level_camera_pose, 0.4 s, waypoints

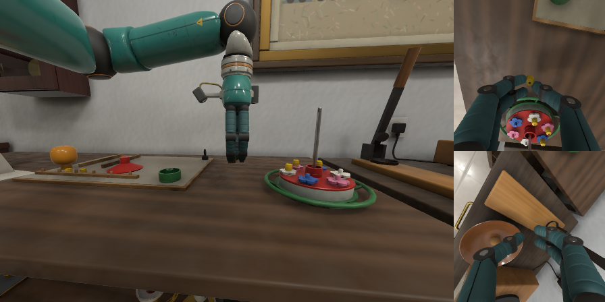R 520 -18 294, -13 92 38, -53 -39 75, 15, tips 0 -17 145, 12 16 147, -12 16 147. L 19 60 308, 0 100 -1, 1 1 100, 6, tips 0 12 146, 12 -12 147, -12 -9 146. Base. Head 31 10. Camera 143, 0 17 99, 100 0 0
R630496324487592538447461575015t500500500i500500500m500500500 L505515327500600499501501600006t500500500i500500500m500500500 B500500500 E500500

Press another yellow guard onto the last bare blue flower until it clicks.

R630496324487592537447462575015 L530516322501600500473500596000t500496498i500505498 E499500
